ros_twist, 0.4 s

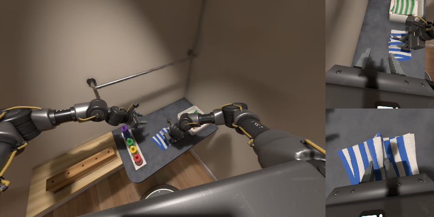R 502 -131 19, 37 16 -91, 42 -91 1, 28. L 551 27 206, 35 -55 -75, -92 -35 -18, 49. Base. Head -11 49. Camera 127 -15 773, 65 -13 -75, -20 -98 0

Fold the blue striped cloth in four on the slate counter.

right_twist: {linear: {x: 0.001, y: 0.000, z: -0.006}, angular: {x: 0.00, y: 0.00, z: 0.00}}
right_gripper: {position: 0.028}
left_twist: {linear: {x: 0.000, y: 0.000, z: 0.000}, angular: {x: 0.00, y: 0.00, z: 0.00}}
left_gripper: {position: 0.049}
cmd_vel: {linear: {x: 0.000, y: 0.000}, angular: {z: 0.000}}
head: {pan: 0.00, tilt: 0.00}
